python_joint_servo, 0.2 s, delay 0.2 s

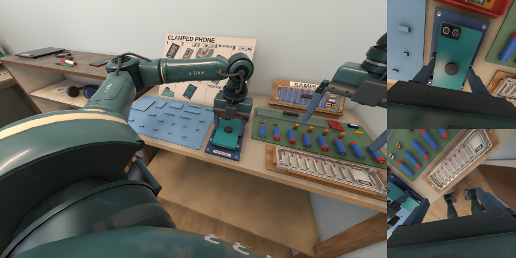R joints 111 2 -90 66 -70 99 -115, 479 38 176, 0 0 -100, 0 -100 0, 110. L joints 93 60 -88 106 -87 94 -105, 445 280 42, 1 0 -100, 47 -88 1, 75. Torso joints 242. Base. Head 48 40. Camera 86 63 380, 51 57 -64, 74 -67 0
right.servo_j([1.945, 0.043, -1.577, 1.160, -1.229, 1.726, -2.000])
right.gripper.move(0.110)
left.servo_j([1.624, 1.040, -1.533, 1.859, -1.526, 1.633, -1.832])
left.gripper.move(0.075)
torso.move(0.242)
base.move(0.000, 0.000, 0.000)
head.move(0.839, 0.699)

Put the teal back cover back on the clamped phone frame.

right.servo_j([1.944, 0.044, -1.578, 1.160, -1.229, 1.725, -1.999])
left.servo_j([1.624, 1.034, -1.536, 1.854, -1.526, 1.639, -1.831])
left.gripper.move(0.086)
